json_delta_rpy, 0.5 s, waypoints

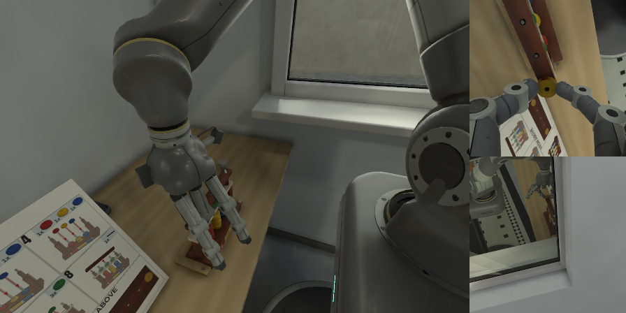R 424 23 175, 0 0 -100, -94 34 0, 20, tips 0 -24 175, 30 116 163, 0 20 177, -30 116 164. Base. Camera 216 230 511, 36 -72 -59, -91 -42 -5

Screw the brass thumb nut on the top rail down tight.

{"arm": {"position": {"x": 0.3, "y": 0.3, "z": 0.3}, "rotation": {"roll": -0.1, "pitch": 0.0, "yaw": -55.5}, "grip": 0.04, "thumb": {"thumb_x": 0.0, "thumb_y": 13.7, "thumb_z": -4.7}, "index": {"index_x": 0.0, "index_y": -15.5, "index_z": 10.2}, "middle": {"middle_x": 0.0, "middle_y": -21.0, "middle_z": -7.9}, "ring": {"ring_x": 0.0, "ring_y": -14.6, "ring_z": 9.3}}, "base": {"forward": -0.1, "left": 0.0, "turn_left": 0.0}}
